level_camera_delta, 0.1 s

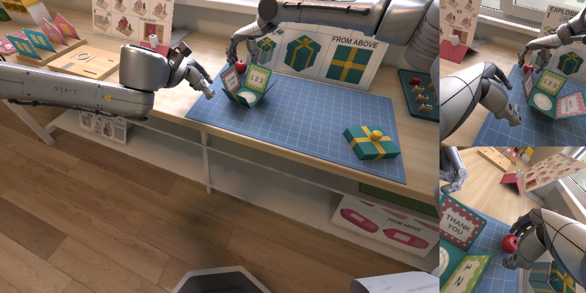R 76 365 666, 0 100 0, -81 0 59, 60, tips 12 13 134, 25 89 135, 6 89 135, -11 90 132. L -21 348 507, 70 71 11, 16 -1 -99, 24, tips 15 -23 122, 17 -79 124, 7 -47 80, -11 -44 71. Base. Head -5 51. Camera 398, 0 78 63, 100 0 0

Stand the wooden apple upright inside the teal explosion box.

R500501501500500500499t500501500i500499500m500499500r500500500 L500500500t500500500i500500500m500500500r500500500 B500500500
